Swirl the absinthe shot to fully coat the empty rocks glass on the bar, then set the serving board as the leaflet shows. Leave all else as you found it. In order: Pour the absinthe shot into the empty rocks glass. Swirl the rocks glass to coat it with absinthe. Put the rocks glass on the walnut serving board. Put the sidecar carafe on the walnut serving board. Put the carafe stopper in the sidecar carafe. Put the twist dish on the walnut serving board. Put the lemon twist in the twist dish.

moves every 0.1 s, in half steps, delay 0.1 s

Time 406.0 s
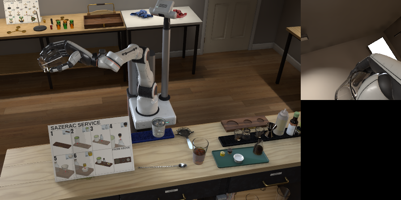C535 R390667562420519443441453566064t520522676i530606678m506608678r483599673l461602655e489714671

R501532493473492478500t505542490i498475494m501483495
R502534490473492476500
R505536488475492475500
R508538485475492475500
R510538485475492475500
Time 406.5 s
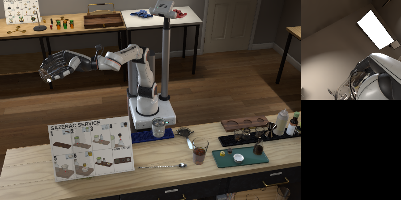C535 R391678557430519431429486569064t521522676i529606678m506608678r483599673l461602655e489714671

R511540483476492472500
R515538481478492471500
R518538479478492471500
R522540477479492473500
R524540478479492470500
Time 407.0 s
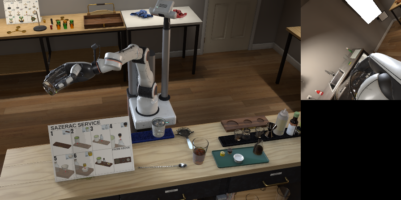C535 R395690550440519422425521563064t521522676i529606678m506608678r483599673l461602655e489714670

R526540477481492469500
R528536476481490469500t504545489i500474494m500484496r500499500l500498500
R533538473481490469500
R537536476483492468500
R541534476485490467500
